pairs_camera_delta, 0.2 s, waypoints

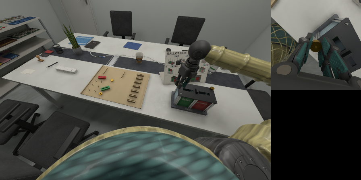R 292 -39 628, 0 62 78, 95 -25 20, 24. Base. Head -15 51. Camera 710, 0 -63 -78

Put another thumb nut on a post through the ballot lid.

position x=+25 y=+15 z=+0 rotation rx=-0.5 ry=-2.5 rz=-3.1 grip=-24 | base forward=+0 left=+0 turn_left=+0.0 | head pan=+0.1 tilt=+0.0
